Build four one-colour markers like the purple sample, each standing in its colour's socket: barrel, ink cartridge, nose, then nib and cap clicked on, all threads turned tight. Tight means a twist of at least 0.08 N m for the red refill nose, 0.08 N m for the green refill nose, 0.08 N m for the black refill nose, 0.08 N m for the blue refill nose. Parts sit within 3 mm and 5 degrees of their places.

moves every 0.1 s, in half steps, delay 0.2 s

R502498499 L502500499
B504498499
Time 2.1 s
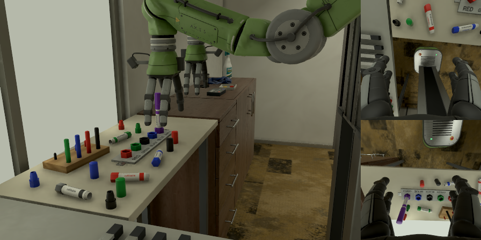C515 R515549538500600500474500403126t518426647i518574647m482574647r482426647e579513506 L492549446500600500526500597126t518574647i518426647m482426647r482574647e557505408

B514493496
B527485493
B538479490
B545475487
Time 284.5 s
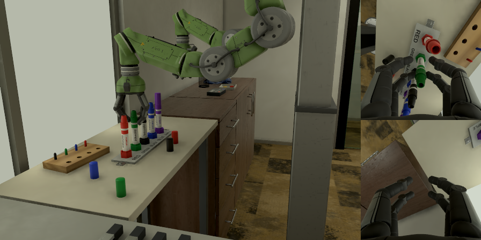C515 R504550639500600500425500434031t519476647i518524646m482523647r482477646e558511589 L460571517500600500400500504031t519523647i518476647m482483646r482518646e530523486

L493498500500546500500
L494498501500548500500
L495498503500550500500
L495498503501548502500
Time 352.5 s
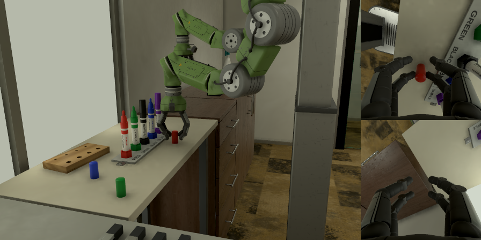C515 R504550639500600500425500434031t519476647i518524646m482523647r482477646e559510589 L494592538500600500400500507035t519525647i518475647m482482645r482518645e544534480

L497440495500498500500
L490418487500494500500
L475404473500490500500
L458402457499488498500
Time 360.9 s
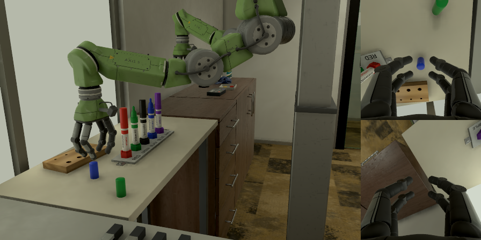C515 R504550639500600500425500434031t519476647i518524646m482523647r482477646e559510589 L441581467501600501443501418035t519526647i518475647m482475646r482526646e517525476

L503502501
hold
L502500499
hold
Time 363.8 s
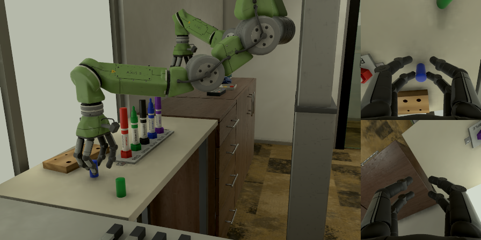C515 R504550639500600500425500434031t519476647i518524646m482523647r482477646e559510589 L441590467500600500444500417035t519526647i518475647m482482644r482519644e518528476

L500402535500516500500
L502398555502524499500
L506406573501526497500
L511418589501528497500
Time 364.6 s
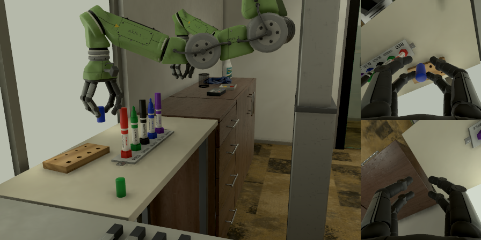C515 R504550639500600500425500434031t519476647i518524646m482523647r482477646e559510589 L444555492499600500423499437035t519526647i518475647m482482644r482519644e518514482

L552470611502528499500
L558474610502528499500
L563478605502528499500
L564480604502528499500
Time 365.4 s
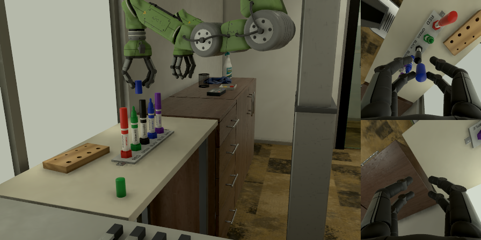C515 R504550639500600500425500434031t519476647i518524646m482523647r482477646e559510589 L466543539499600499403499474035t519526647i518475647m482482644r482519644e524507494

L520520534
L508524514
L504518502502500499500
L502510499
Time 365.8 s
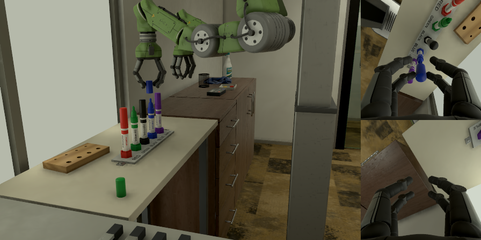C515 R504550639500600500425500434031t519476647i518524646m482523647r482477646e559510589 L473547551500600500402499481035t519526647i518475647m482482644r482519644e525508499

hold
hold
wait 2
L502500496
hold
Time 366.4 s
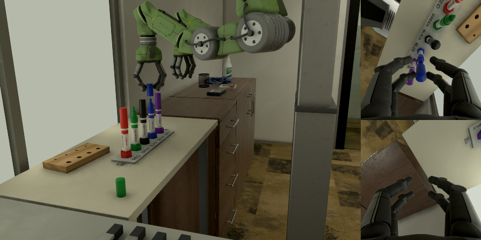C515 R504550639500600500425500434031t519476647i518524646m482523647r482477646e559510589 L473549551500600500402500481035t519526647i518475647m482482644r482519644e525509499

hold
L502506499
L503514498499500503500
L503518498
L503520498499500503500
L503522498
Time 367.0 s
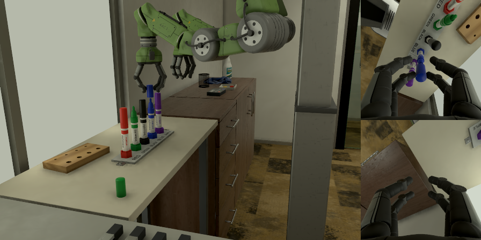C515 R504550639500600500425500434031t519476647i518524646m482523647r482477646e559510589 L473551551499600500402499481035t519526647i518475647m482482644r482519644e525511499

L502524499
L501526497
L501526497
L502520499
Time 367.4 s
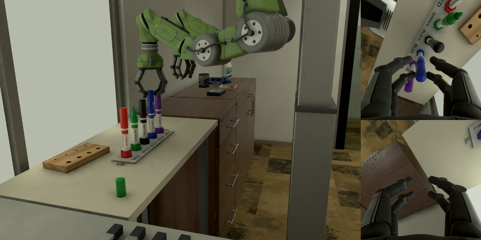C515 R504550639500600500425500434031t519476647i518524646m482523647r482477646e559510589 L473556551498600499402498481035t519526647i518475647m482482644r482519644e526514498

L502510499
hold
hold
hold
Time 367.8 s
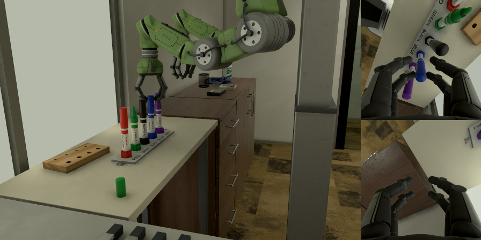C515 R504550639500600500425500434031t519476647i518524646m482523647r482477646e559510589 L473560551498600499402498481035t519526647i518475647m482482644r482519644e527517498

Lt500499500i500501500m500497499r500503499
hold
hold
Lm500495500r500504500
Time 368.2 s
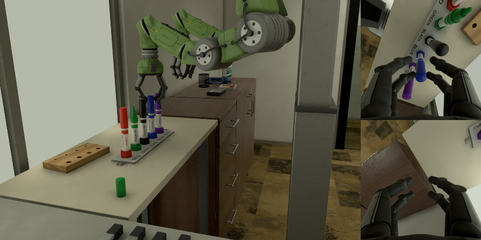C515 R504550639500600500425500434031t519476647i518524646m482523647r482477646e559510589 L473560551498600499402498481034t519525647i518475647m482481644r482520644e527517498

Lm500496501r500503501
Lm500498501r500501501
Lm500501501r500499501
Lm500501501r500499501
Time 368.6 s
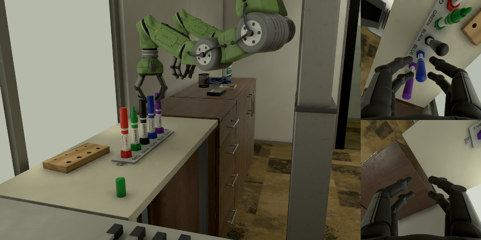C515 R504550639500600500425500434031t519476647i518524646m482523647r482477646e559510589 L473560551498600499402498481033t519525647i518475647m482477645r482523645e527517498

Lr500500501
Lm500499501
Lm500499501r500501501
Lm500499501r500501501
L502502499t500499500
L499510505502500499500
L497518514
L496526516501500497500
L498534515
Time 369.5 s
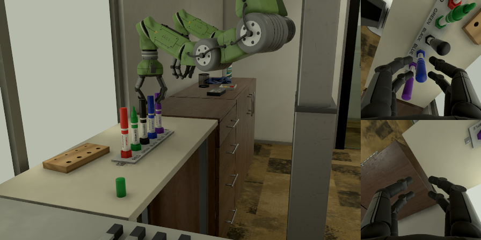C515 R504550639500600500425500434031t519476647i518524646m482523647r482477646e559510589 L473562552499600500402499481033t519524647i518475647m482476646r482524646e526517498

L500552507
L501564502
L502560499
L502546496
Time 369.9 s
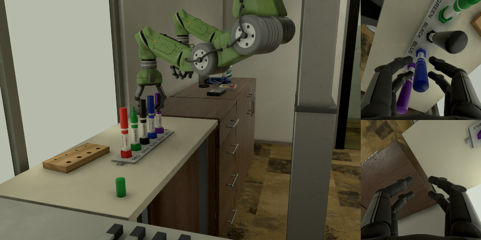C515 R504550639500600500425500434031t519476647i518524646m482523647r482477646e559510589 L472572555500600499402500481032t519524647i518475647m482476646r482524646e525521500

L502536496
L501530497
L501526497
L504534495
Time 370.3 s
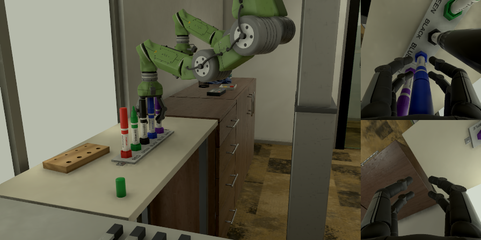C515 R504550639500600500425500434031t519476647i518524646m482523647r482477646e559510589 L472581555500600500402500481032t519524647i518475647m482476646r482524646e525525500

hold
L505532492
hold
hold
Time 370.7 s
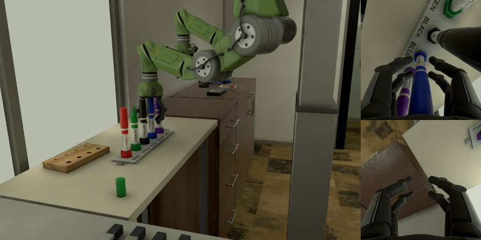C515 R505550639500600500425500434031t519476647i518524646m482523647r482477646e559510589 L472581556498600501402499481032t519524647i518475647m482476646r482524646e525526500

L506518494
L506496494
L504456495498500497500
L501414497
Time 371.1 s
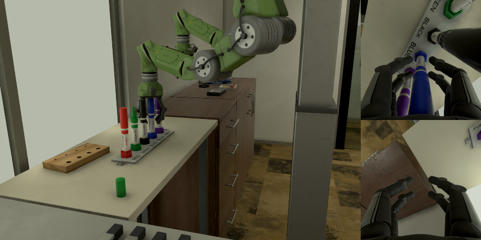C515 R504550639500600500425500434031t519476647i518524646m482523647r482477646e559510589 L472581555499600501402499481032t519524647i518475647m482476646r482524646e525526500

L502390496
L504388495
L503412493
L497438488
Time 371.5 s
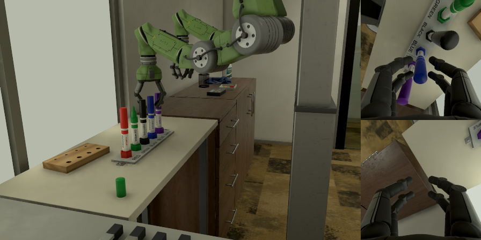C515 R504550639500600500424500434031t519476647i518524646m482523647r482477646e559510589 L472563555500600501402500481032t519524647i518476647m482476646r482524646e525519500

L486462464
L475478435
L464488405
L459492385
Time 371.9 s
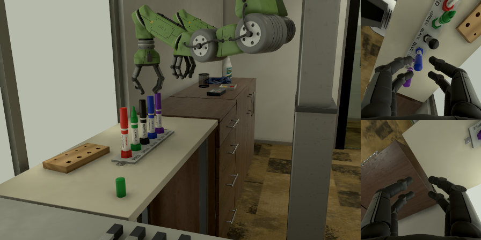C515 R504550639500600500425500434031t519476647i518524646m482523647r482477646e559510589 L470551550500600500402500481032t519524647i518476647m482476646r482524646e524511500

L457494377
L456496375
L454500376
L454500376
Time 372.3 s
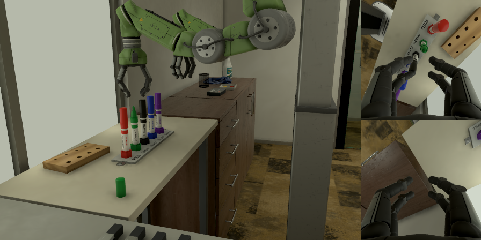C515 R504550639500600500425500434031t519476647i518524646m482523647r482477646e559510589 L461550525500600501402501481032t519524647i518476647m482476646r482524646e525511491

L454500376
L454500381
L461500395
L468498412
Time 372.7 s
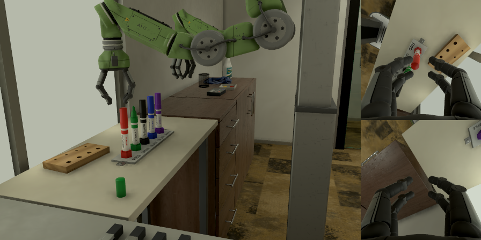C515 R504550639500600500425500434031t519476647i518524646m482523647r482477646e559510589 L450550498501600501402501481032t519524647i518476647m482476646r482524646e522512485

L479498438
L487498463
L495498484
hold
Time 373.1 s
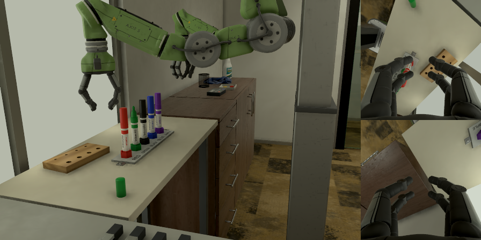C515 R504550639500600500425500434031t519476647i518524646m482523647r482477646e559510589 L444550481501600501402501481032t519524647i518476647m482476646r482524646e517512480

L502498499
hold
R502498499e498502501 L502498499e500496500
R502488499e498492501 L502488499e500486500
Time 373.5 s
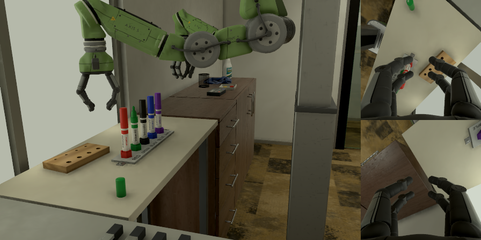C515 R504550639500600500425500434031t519476647i518524646m482523647r482477646e559510589 L443550480500600500402500481032t519524647i518476647m482476646r482524646e516513480

R502472499e498476501 L502474499e498474501
R502462499e498466501 L503462501e498464501
R502462499e498464501 L503462501e498464501
R504472500e500470500 L502472499e498472501
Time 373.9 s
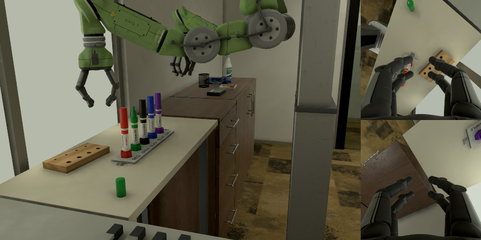C515 R504546639500600500425500434031t519476647i518524646m482523647r482477646e559507589 L443546480500600500402500481032t519524647i518476647m482476646r482524646e516509480

Re500486500 L502486499e498486501
R502498499
hold
hold
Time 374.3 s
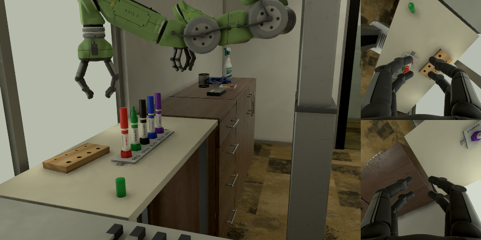C515 R504541639500600500424500434031t519476647i518524646m482523647r482477646e559501589 L443541480500600500402500481032t519524647i518476647m482476646r482524646e516503480

hold
L509508488500498500500t500502500i500499500m500499500r500501500
L519520473500494500500e516508492
Re498498501 L529540450500480500500e531520489
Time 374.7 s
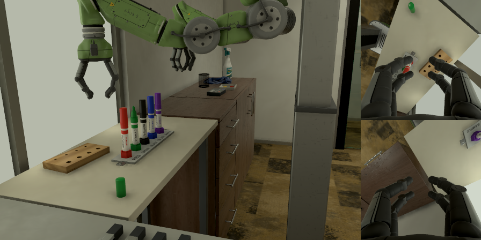C515 R504541639500600500425500434031t519476647i518524646m482523647r482477646e559501589 L443541480500600500402500481032t519524647i518476647m482476646r482524646e516503480

L536558432500466500500
L545574420500454500500
L548580413500448500500
L547584411498448501500
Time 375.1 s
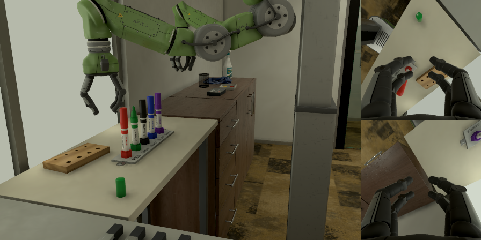C515 R504541639500600500424500434031t519476647i518524646m482523647r482477646e559501589 L450552468500600501407501462035t519526647i518475647m482475646r482525646e522508477

L547584411498448501500
L545580420498452501500
L539570433498458501500
L529556450498472501500
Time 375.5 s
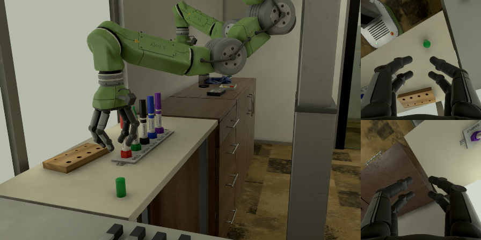C515 R504541639500600500425500434031t519476647i518524646m482523647r482477646e559501589 L460571449500600501429501429035t519526647i518475647m482475646r482525646e531517475

L517540466498484501500
L510522482
L505512492
L503506498
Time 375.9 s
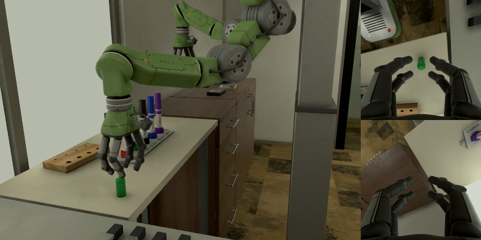C515 R504541639500600500425500434031t519476647i518524646m482523647r482477646e559501589 L465582439500600501444501417035t519526647i518475647m482475646r482525646e534522474

hold
hold
hold
hold
hold
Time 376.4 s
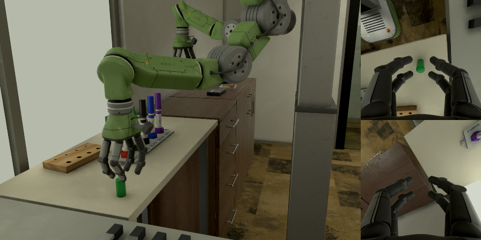C515 R504541639500600500425500434031t519476647i518524646m482523647r482477646e559501589 L466583438500600500444500417035t519526647i518475647m482475646r482525646e534522474

L501514502
L501528502
L501534502
L502530499
L502522499
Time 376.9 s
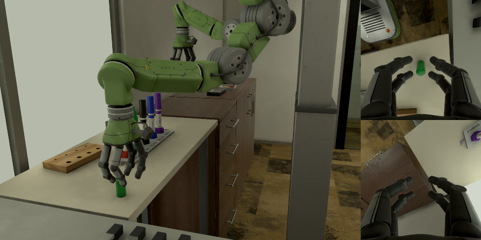C515 R504541639500600500425500434031t519476647i518524646m482523647r482477646e559501589 L466587438500600500444500417035t519526647i518475647m482475646r482525646e534523474

L502510499
hold
hold
hold
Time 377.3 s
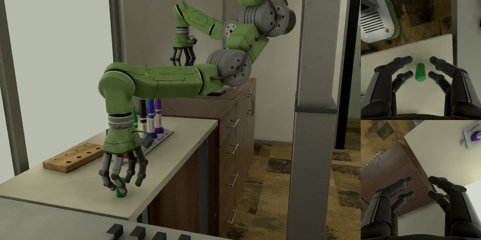C515 R504541639500600500425500434031t519476647i518524646m482523647r482477646e559501589 L466591438500600500444500417035t519526647i518475647m482475646r482525646e534525474

hold
Lm500503501r500497501
Lm500506498r500494498
Lm500506498r500494498
L503500501m500506498r500494498
Lm500506498r500494498
L502500499499500498500r500494498
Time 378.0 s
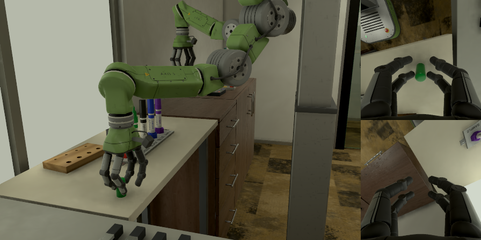C515 R504541639500600500425500434031t519476647i518524646m482523647r482477646e559501589 L466591438500600500444500417035t519526647i518475647m482480645r482520645e534525474

Lm500506498r500494498
hold
hold
L501484502
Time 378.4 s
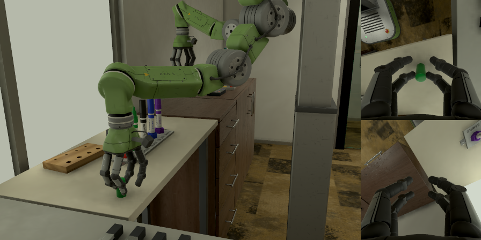C515 R504541639500600500425500434031t519476647i518524646m482523647r482477646e559501589 L466592438500600500444500417035t519526647i518475647m482482644r482518644e534525474

L501464502
L501434506500504500500
L499408514500510500500
L492394533500520500500
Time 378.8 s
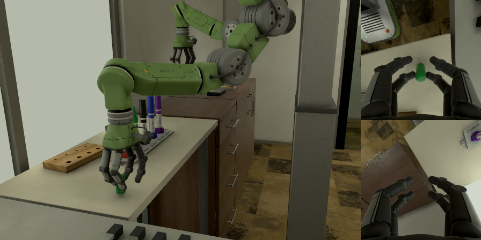C515 R504541639500600500425500434031t519476647i518524646m482523647r482477646e559501589 L465588439500600500444500417035t519526647i518475647m482482644r482518644e534524474

L481392553502530499500
L466404572502532499500
L453420586502532499500
L447438599502530499500
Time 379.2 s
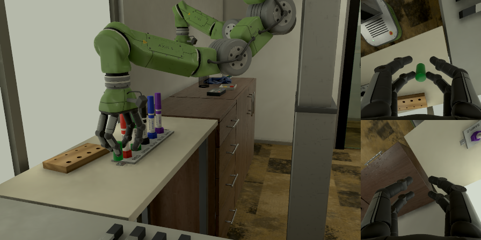C515 R504541639500600500425500434031t519476647i518524646m482523647r482477646e559501589 L463566446500600499433499426035t519526647i518475647m482482644r482518644e533517475

L449450610502530499500
L471460620502528499500
L498470625502526499500
L524474626503526501500
